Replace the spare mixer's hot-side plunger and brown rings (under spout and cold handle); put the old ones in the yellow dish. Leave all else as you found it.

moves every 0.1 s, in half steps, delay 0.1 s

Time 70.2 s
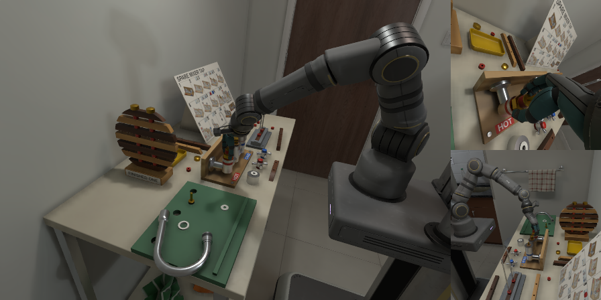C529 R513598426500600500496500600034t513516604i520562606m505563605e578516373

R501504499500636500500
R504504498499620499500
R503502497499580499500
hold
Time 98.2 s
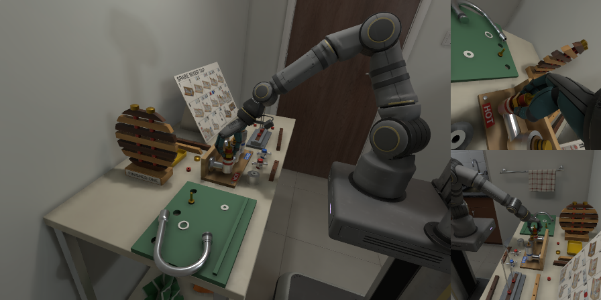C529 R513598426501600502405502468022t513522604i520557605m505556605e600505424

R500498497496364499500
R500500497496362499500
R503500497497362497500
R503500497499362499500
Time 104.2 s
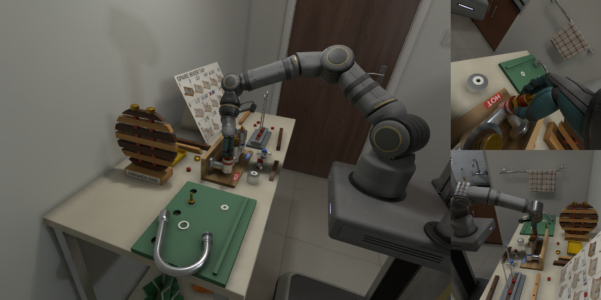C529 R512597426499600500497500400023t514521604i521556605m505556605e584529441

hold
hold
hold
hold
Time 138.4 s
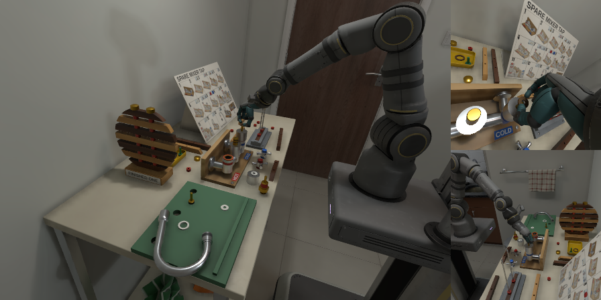C529 R525588462481598491457500590010t515523591i515553591m505537557e597500401

R484436496500498500500
R447436490500486500500
R407462483500472500500
R376492476501462499500
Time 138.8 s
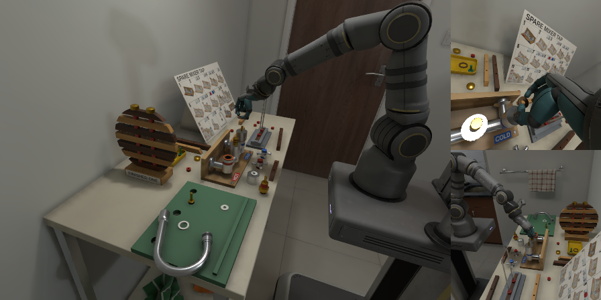C529 R518580460482598490451500587010t515523591i515553591m505537557e598500401

R360506472500458500500t499502498
R356512468500456500500t499503498i500496499m500500499
R356516468499454501500m500500498
R357524469499450501500t500504498i501495498
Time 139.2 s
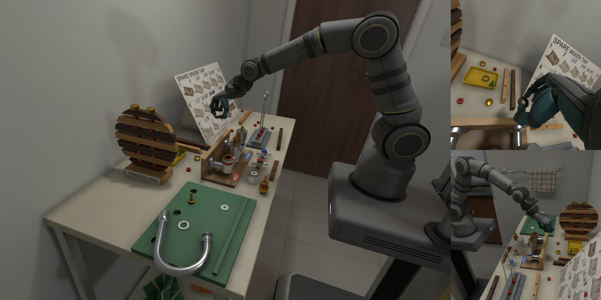C529 R496581455486598486432501573009t514523590i515553592m505537556e585507407

R361536471499448501500i501494497m500500498
R372558474500454503500m500501498
R386580477500462503500i501493497
R409604481500476503500
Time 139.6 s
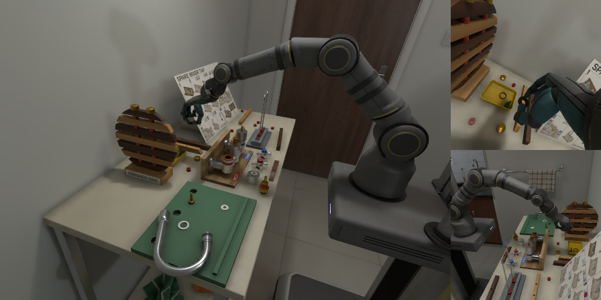C529 R474589450490598483415501552009t515524591i515553592m505538554e571522416

R433622487
R459622492
R480608495
R493572499
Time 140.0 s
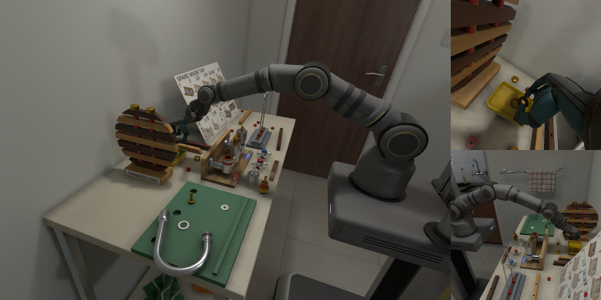C529 R466606448491598482412501548010t515524591i515553592m505538553e564535418

Rt499502499i501495498m500500499
Rt499500499i501496498m500500501
Rm500499502
Rt499501499m500499503
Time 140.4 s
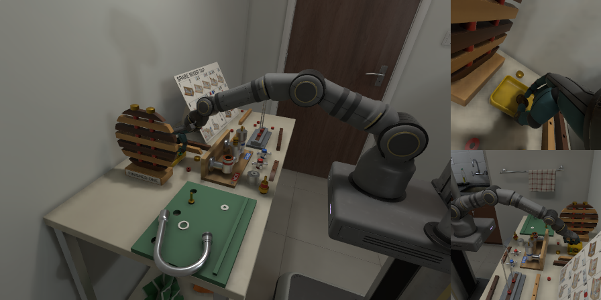C529 R465612448491598482412500548010t514523591i515553592m505537554e562540419

hold
R500510500499500501500
R500528503499496501500
R500534503
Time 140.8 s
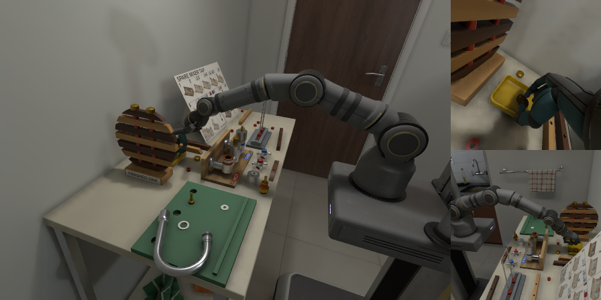C529 R465613448490598482412500548010t514523591i515553592m505537556e562540419

R500526503
hold
hold
R501500501
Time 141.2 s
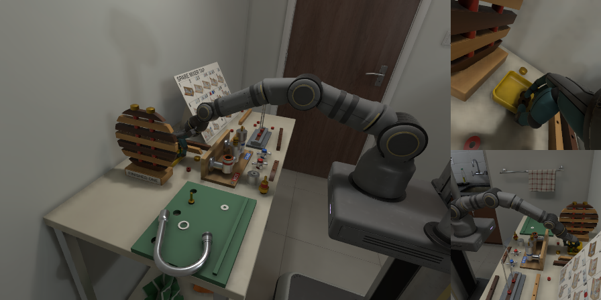C529 R465617448490598482411500546010t514523591i515553592m505537556e562543421

hold
Rt500501499i500498499m500500501
Ri500499500m500500501
Rt500499500i500501500m500500499
R500498500t500498500m500500499
R500492500i500502499
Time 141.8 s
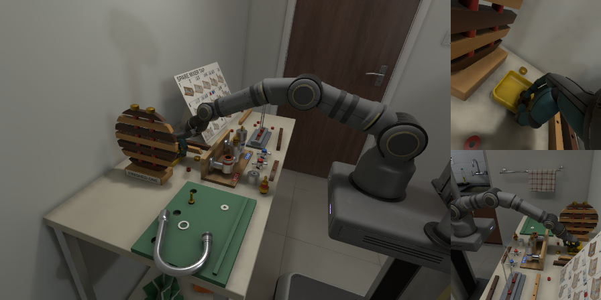C529 R465617448490598482411500546010t514523591i515553592m505537556e562543421

R500466500t500500501i500503500m500500503
R506434497t500502500m500500504
R522412479501500499500m500500505
R541408459503500497500
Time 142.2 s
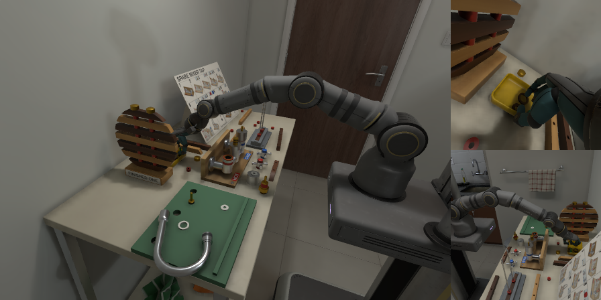C529 R465611448490598482411500546012t514522591i515556592m505537559e564537419

R564432434506498497500m500500502
R578460415508498494500
R584482400511498494500m500500501
R582494390511500494500
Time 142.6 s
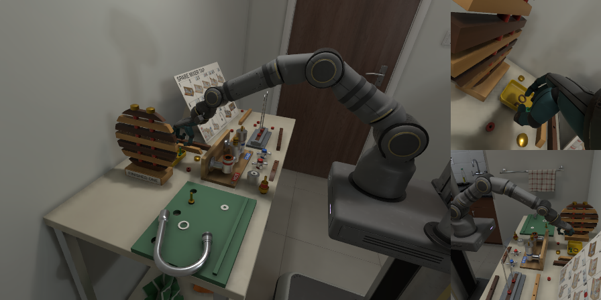C529 R473601439491598484411499546011t514523591i515556592m505537561e569523413

R571498381511500494500
R557500376510500493500
R538500370511498491500
R521500367510498493500
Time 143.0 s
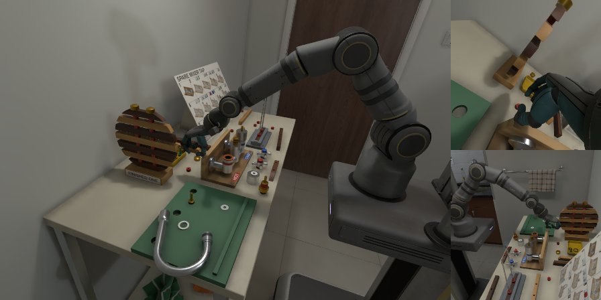C529 R486601421494599491411499546011t514523591i515556592m505537562e576512398

R508498364511498494500
R499502368511500494500
R495514390510500495500
R497528421
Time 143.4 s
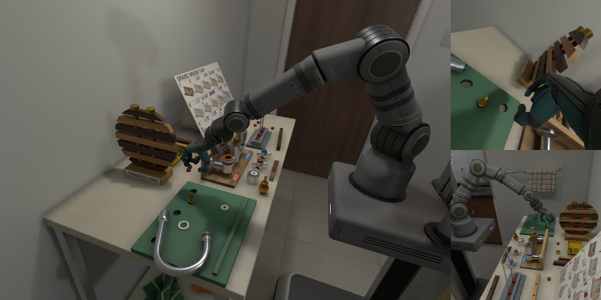C529 R488601399498600496411500545011t514523591i515556592m505537562e579513380

R498528455504500498500
R499520480
R500510494
hold
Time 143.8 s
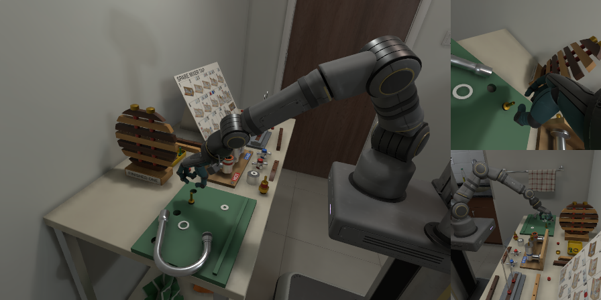C529 R488605389500600500411500545011t514523591i515556592m505537562e579517371

hold
hold
R497520500500498500500t501502500i500497500
R496540499t501502499i500498499
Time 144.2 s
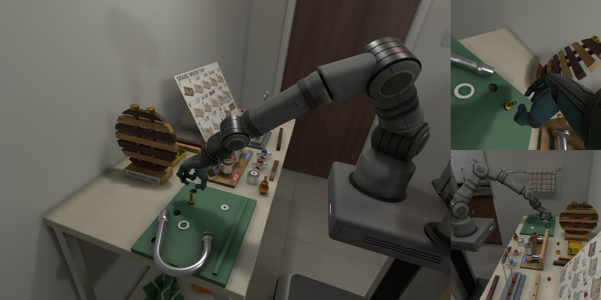C529 R488605389500600500411500545011t514523591i515556592m505537562e579517371

R496548499t501507497i501493497m500500498
R497540500t500501500i500499500m500500501
R499524501t500504498i500495498m500500499
Rt499498501i499501501m500500501
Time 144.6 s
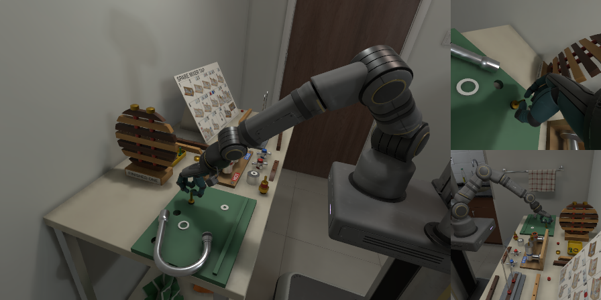C529 R487613388500600500410500544004t515527589i515551591m505536562e575521370

R500504503t500501500i500497500
Rt500498502i500502502
Rt500499501
hold
Rt500505500i500495500
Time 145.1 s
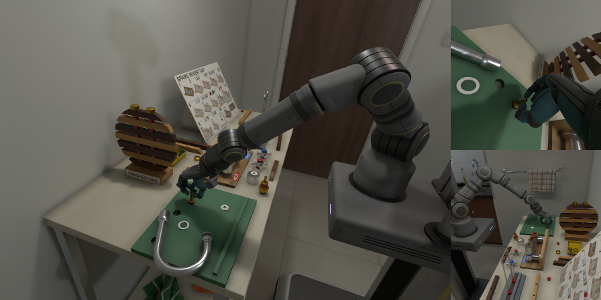C529 R487613388500600500410500544005t515527590i515551592m505536562e575521370

hold
Ri500494500
Rt500503500i501495500
Rt500500499i500498498
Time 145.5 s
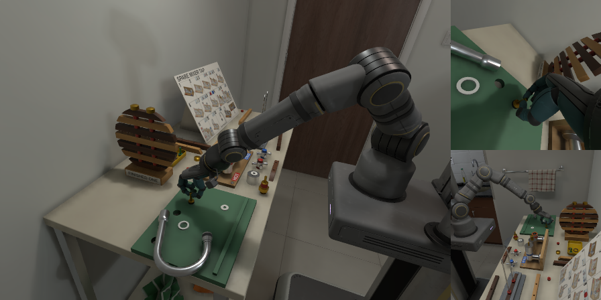C529 R487613388500600500410500544000t515531591i515547593m505537562e575521370

Rt500501498m500500498
R501494501t501503498i501496498m500500497
R501484501
R501474501m500500497
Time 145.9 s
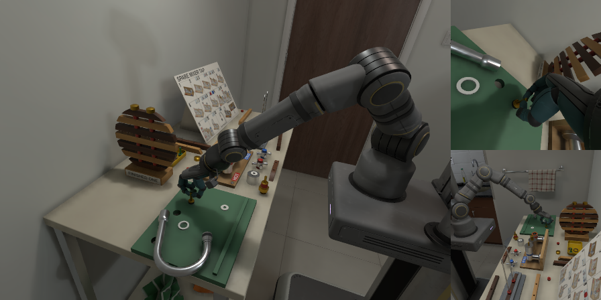C529 R487613388500600500410500544000t515530590i516546592m505537560e576521370

R500468503
R500472503
R500480503i500498498m500500499
hold
